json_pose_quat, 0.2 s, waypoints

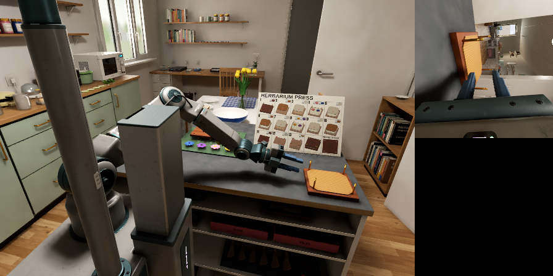R -549 -407 76, -98 4 -19, -19 1 98, 33. Base. Camera -374 445 560, 20 -89 -42, -98 -22 -1
{"arm": {"position": [-0.549, -0.407, 0.076], "rotation": [0.440, 0.534, -0.558, -0.458], "gripper": 0.033}, "base": [0.000, 0.000, 0.000]}

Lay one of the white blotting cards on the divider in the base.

{"base": [0.010, 0.000, 0.000]}
